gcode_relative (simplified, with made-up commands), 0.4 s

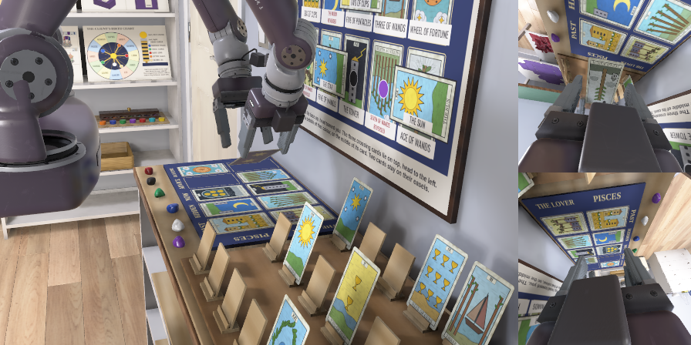R 444 -16 192, -4 47 -88, -100 -7 1, 70. L 440 65 185, 3 -50 -87, 100 7 -1, 79. Base. Camera 109 -901 481, 33 88 -34, 94 -34 2

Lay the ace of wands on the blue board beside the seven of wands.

T1 G91 G1 X0.0 Y0.0 Z0.0 A0.0 B0.0 C0.0 S68.6
T2 G91 G1 X0.4 Y-13.3 Z-26.4 A0.0 B0.3 C0.0 S78.6
